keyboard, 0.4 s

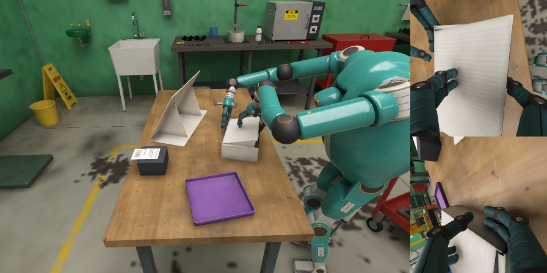R 90 630 1097, -22 69 -70, 20 73 66, 18, tips 0 -18 146, 12 17 147, -12 17 147. L 211 593 1013, -14 95 28, 95 21 -22, 81, tips 0 53 145, 12 -45 147, -12 -46 146. Base. Camera 1495, -1 54 84, 100 2 0

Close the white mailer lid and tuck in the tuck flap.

R> x1 L> r2 s1 k1 l3 z9 thumb 0 8 0 index 0 -10 1 middle 0 -10 1
